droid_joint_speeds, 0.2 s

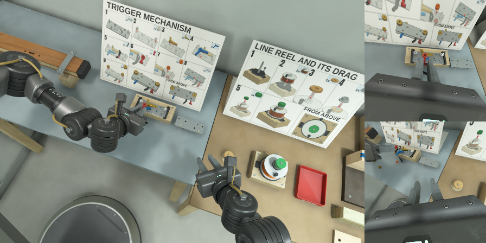R joints 77 61 -100 115 -22 -8 -103, 539 -222 146, 44 62 -64, 82 -58 0, 26. L joints 55 16 -94 106 18 -98 -98, 559 58 93, 77 14 -62, 18 -98 1, 11. Torso joints 831. Base. Camera 309 -231 843, 37 18 -91, 61 -79 9

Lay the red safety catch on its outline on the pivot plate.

[0.00, 0.00, 0.00, 0.01, -0.01, -0.02, 0.01, 0.77, -0.04, -0.69, 0.21, -0.88, -0.01, -0.23, 0.12, 1.00, 0.000, 0.000, 0.000, 0.00]
